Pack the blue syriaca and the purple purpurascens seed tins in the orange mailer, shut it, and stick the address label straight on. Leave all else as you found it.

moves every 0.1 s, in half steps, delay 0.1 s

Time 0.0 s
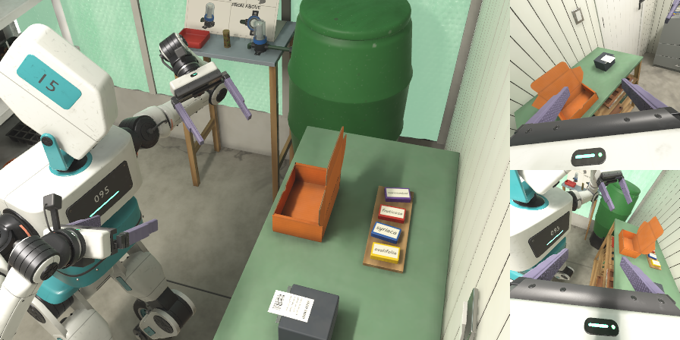C543 R426707438531555578595484474128e363728364 L476706513550548428415515450128e458734603

hold
R500494500 L500494500
R500480500e500480500 L500480500e498480501
R500464500e500464500 L500464500e502466499
R500458500e497458499 L500458500e504460498
R500464500e500464500 L500464500e500464500
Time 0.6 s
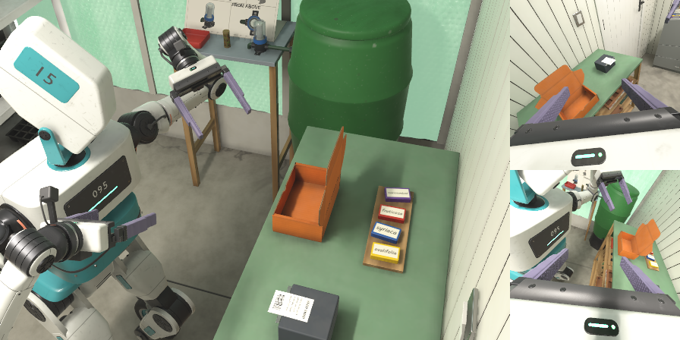C543 R426700438531555578595484474128e363721364 L476699513550548428415515450128e458727603

R500476500e497474499 L500476500e500476500
hold
hold
hold
R500498500
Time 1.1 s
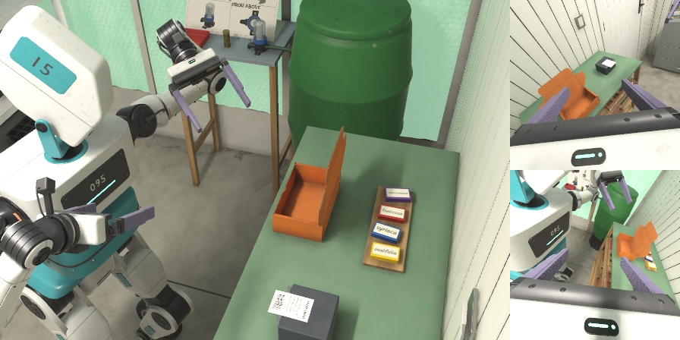C543 R426697438531555578595484474128e363718364 L476696513550548428415515450128e458724603

hold
B500500501
B501500507
B503500516
B504500526
L501500502 B505500536
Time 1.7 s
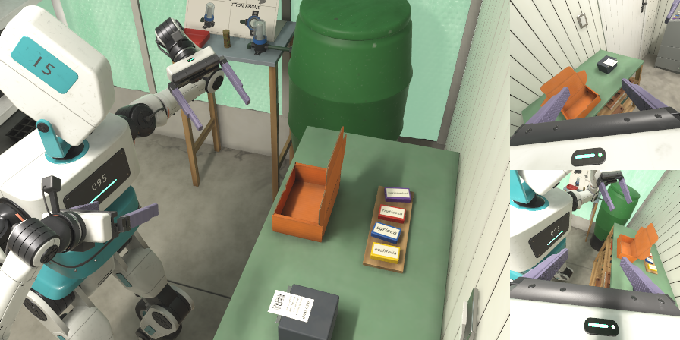C543 R429697440527555579596484478128e370718363 L476696517554548431417515446128e454724607

R501500502 B507500544
B509501551
B509501558
L501500502 B510501565
B511500570
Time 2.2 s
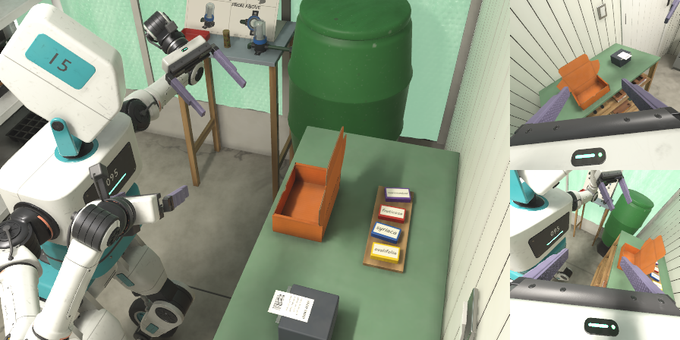C543 R444697452510555583599484499128e402718364 L473696537567548443430515430128e434725620

B512500574
B512501577
B512501579
B512501579
R500500500 B512501579
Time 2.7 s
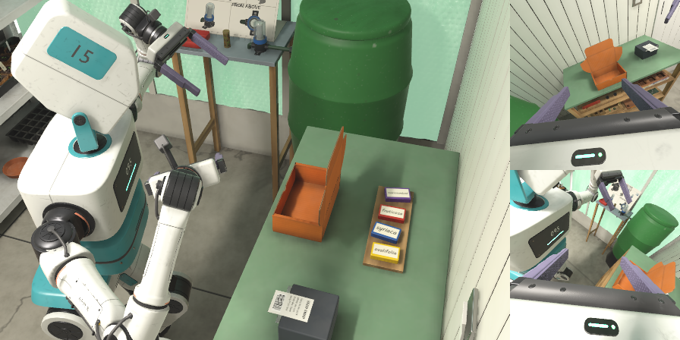C543 R460697474485555582595484528128e445718377 L463696564581548465454515413128e401725631

L500500500 B512501577
B512501574
B511501570
B510501565
B509500559
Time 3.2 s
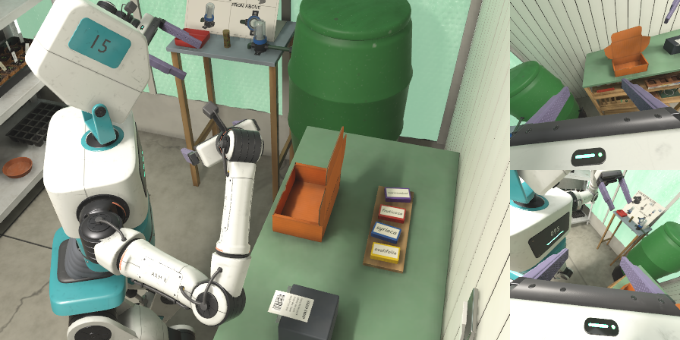C543 R469697498463555575583484553128e481718401 L447696585587548489480515403128e368725632

B508500552
B507500544
L502500499 B506500535
B504500526
B503500517
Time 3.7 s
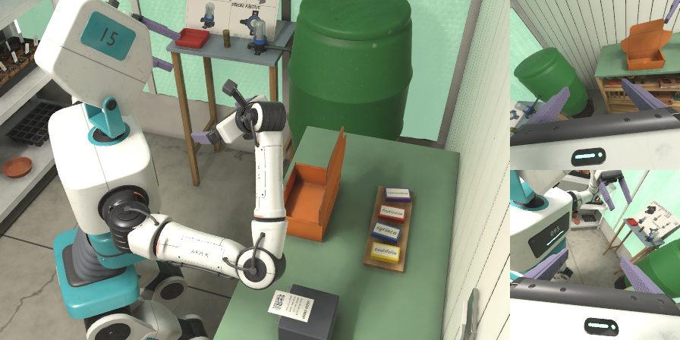C543 R471697512452555568574484565128e498718418 L435696594588548503495515401128e350725629

R501500497 L501500497 B501500508
R501500497 B501500498
B502500488
B503500479
B505500469
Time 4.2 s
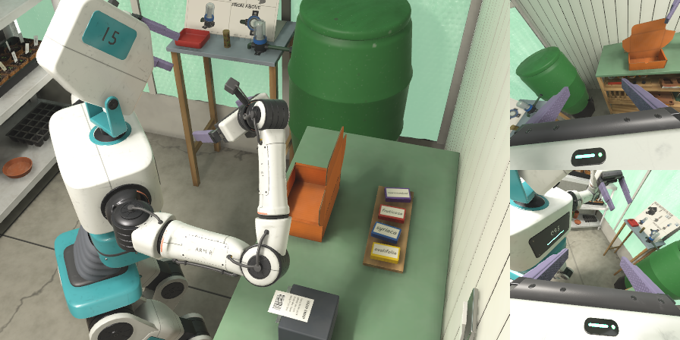C543 R472697510453555569575484564128e498718416 L438696594588548501493515401128e354724630

B506500460
B508500452
L502500499 B509500445
B510499439
R501500497 B510499433
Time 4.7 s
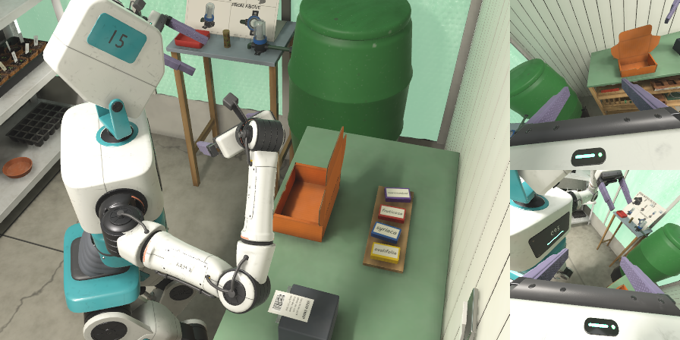C543 R477697496467555577586484548128e484718398 L461696584586548484474515405128e384724636

B511499428
B512499425
B513499422
L502500499 B513499421
B512499421
